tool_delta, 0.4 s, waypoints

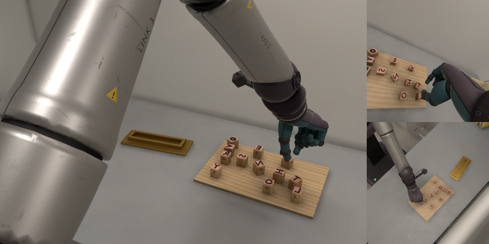R 223 472 677, -1 100 -1, 76 1 65, 9, tips 16 29 123, 16 62 123, 6 44 73, -10 40 65, -21 39 59. Base. Camera 589, -1 50 87, 100 2 0

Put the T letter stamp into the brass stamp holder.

R497522537498500505509t499495502i498508502m500500502r500500502l500500501 B500500500
